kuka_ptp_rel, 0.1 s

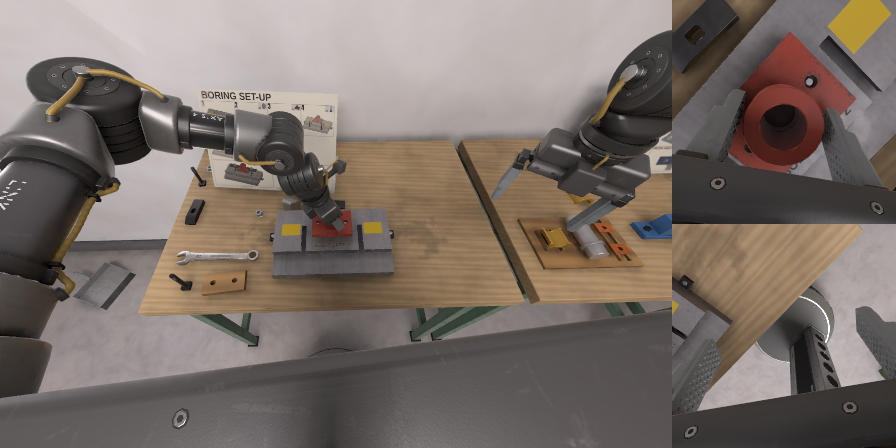R joints 156 56 -138 142 -72 28 -154, 334 -373 313, 0 0 -100, -64 -77 0, 110. L joints 94 5 -111 98 -51 -8 -63, 502 -44 101, 15 -31 -94, -90 -43 0, 61. Torso joints 835. Base. Camera 121 -8 638, 55 -6 -83, -12 -99 0

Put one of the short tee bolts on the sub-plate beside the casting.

R: PTP_REL {A1 -0.07, A2 -0.03, A3 0.00, A4 -0.03, A5 0.03, A6 -0.05, A7 0.00}
L: PTP_REL {A1 0.75, A2 0.12, A3 0.46, A4 0.49, A5 -0.50, A6 0.50, A7 0.54}
